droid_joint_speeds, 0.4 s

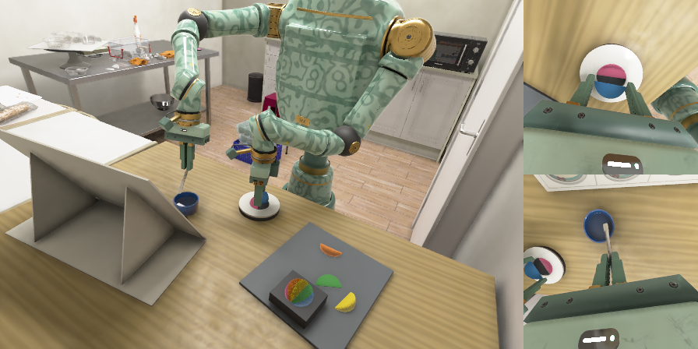R joints 92 20 -115 75 -108 67 10, 549 -106 112, 15 8 -98, 49 -87 0, 6. L joints 24 -10 -20 88 120 146 -95, 435 74 48, 1 0 -100, -85 -52 -1, 56. Torso joints 449. Base. Camera 967 501 554, -66 -53 -54, -66 75 7

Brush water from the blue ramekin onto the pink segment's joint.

[0.00, -0.24, -0.02, -0.51, 0.34, 0.27, -1.37, 1.00, 0.00, 0.00, -0.01, -0.02, 0.03, -0.03, 0.03, 0.50, 0.001, 0.000, 0.000, 0.000]
